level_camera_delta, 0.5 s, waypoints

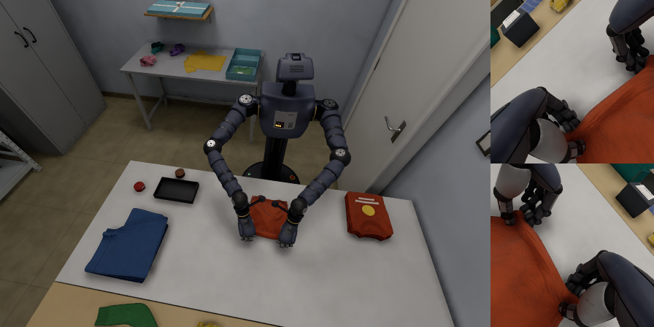R 44 1088 438, 5 99 13, 29 11 -95, 15, tips 16 29 125, 21 59 126, 4 59 125, -13 58 122, -28 66 110. L 192 1087 409, -3 99 13, 37 -11 92, 17, tips 15 -27 125, 21 -60 126, 4 -60 126, -13 -56 122, -28 -60 109. Base. Camera 1908, 1 78 63, 100 -2 0

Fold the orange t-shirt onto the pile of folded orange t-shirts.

R499502502500500500485t500508499i500488499m500490500r500490500l500488500 L502502503500500500483t500490499i500511499m500510500r500509499l500511500 B500500500
